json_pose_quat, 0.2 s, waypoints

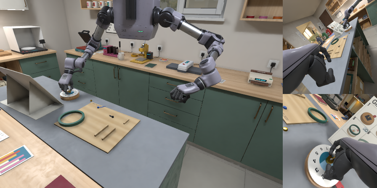R 340 -409 918, -1 -1 -100, 99 13 -1, 18, tips 15 24 108, 23 69 110, 5 44 71, -11 40 64, -27 37 57. L 379 381 1023, 14 -31 -94, -40 85 -34, 10, tips 15 -29 108, 22 -64 109, 5 -44 74, -11 -40 66, -27 -38 59. Base. Camera 1157 434 1453, -84 -28 -46, -33 94 2
{"right": {"position": [0.340, -0.409, 0.918], "rotation": [0.001, -0.658, -0.753, 0.005], "gripper": 0.018, "thumb": [0.015, 0.024, 0.108], "index": [0.023, 0.069, 0.110], "middle": [0.005, 0.044, 0.071], "ring": [-0.011, 0.040, 0.064], "little": [-0.027, 0.037, 0.057]}, "left": {"position": [0.379, 0.381, 1.023], "rotation": [0.036, -0.213, 0.962, -0.167], "gripper": 0.010, "thumb": [0.015, -0.029, 0.108], "index": [0.022, -0.064, 0.109], "middle": [0.005, -0.044, 0.074], "ring": [-0.011, -0.040, 0.066], "little": [-0.027, -0.038, 0.059]}, "base": [0.000, 0.000, 0.000]}

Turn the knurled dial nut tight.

{"right": {"position": [0.341, -0.409, 0.919], "rotation": [0.001, -0.483, -0.875, 0.001], "gripper": 0.017, "thumb": [0.016, 0.024, 0.108], "index": [0.023, 0.069, 0.109], "middle": [0.005, 0.044, 0.073], "ring": [-0.011, 0.040, 0.066], "little": [-0.027, 0.038, 0.059]}, "left": {"position": [0.380, 0.381, 1.023], "index": [0.022, -0.063, 0.109], "ring": [-0.011, -0.039, 0.066]}}
